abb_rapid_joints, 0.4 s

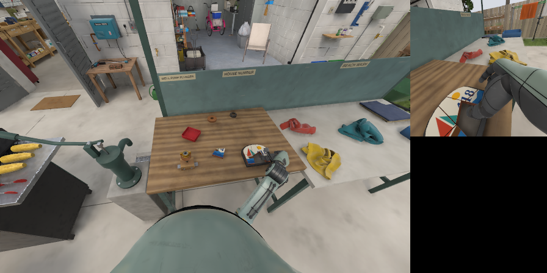R joints 50 10 108 11 -62 43, 550 -421 56, 68 9 -73, 20 -98 6, 53, tips 19 7 149, 19 105 150, 8 53 89, -13 48 80. Torso joints 610. Base. Camera 109 -6 739, 67 -5 -74, -7 -100 0
MoveAbsJ [49.6,9.7,107.7,11.0,-61.7,42.7], vmax, fine, tool0;
g_MoveTo 53.2;
Set_thumb [18.9,6.7,148.5];
Set_index [19.3,105.2,149.9];
Set_middle [8.1,52.7,89.1];
Set_ring [-13.4,48.3,79.7];
Set_torso [610.4];
Set_base [0.0,0.0,0.0];

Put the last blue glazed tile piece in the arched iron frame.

MoveAbsJ [48.2,10.9,113.6,20.4,-72.8,32.6], vmax, fine, tool0;
g_MoveTo 53.6;
Set_thumb [19.0,6.8,148.6];
Set_index [19.3,105.8,149.9];
Set_middle [8.1,52.7,89.3];
Set_ring [-13.4,48.3,79.8];
Set_base [0.1,0.0,0.0];
